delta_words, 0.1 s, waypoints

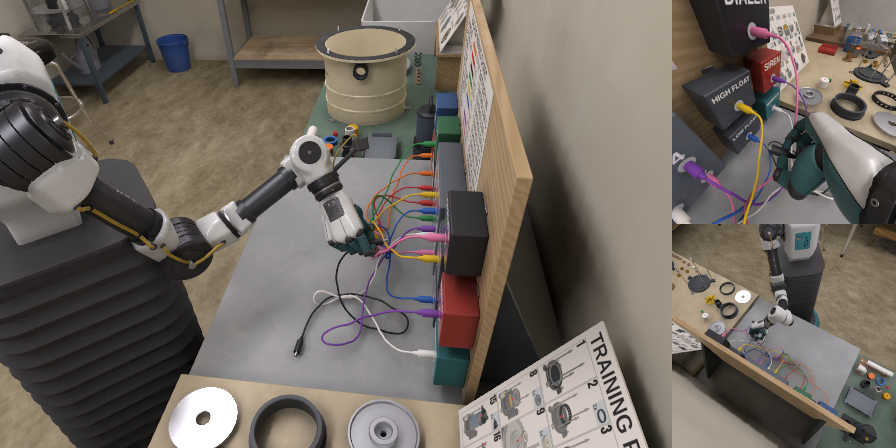R 44 638 684, 53 85 4, 4 3 -100, 2, tips 18 34 106, 18 56 108, 7 45 62, -10 43 55, -22 42 50. Base. Camera 1583, -3 64 77, 100 5 0

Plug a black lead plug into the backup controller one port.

R right 6 down 2 near 7 tipnear 1 cw 6 tipright 1 close 2t500509495i502488494m500500499r500501500l500501499 B500500500
